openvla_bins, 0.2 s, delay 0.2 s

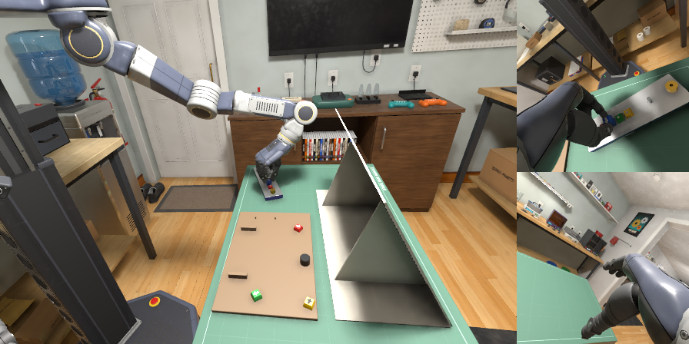R -209 154 208, 61 79 8, 62 -41 -67, 96, tips 15 -12 123, 21 106 124, 4 106 125, -13 107 122, -28 104 102. L 34 21 827, 7 87 49, 97 -17 17, 2, tips 15 -35 124, 15 -60 126, 7 -45 63, -10 -43 56, -22 -41 51. Base. Camera 471, -7 -87 -49

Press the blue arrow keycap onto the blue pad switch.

128 128 128 128 128 128 255 128 128 128 128 128 128 128 128 128 128 128 128 128 128 128 128 129 128 128 128 128 0 128 128 128 128 128 128 128 128 128 128 128 128 128 128 128 128 128 128
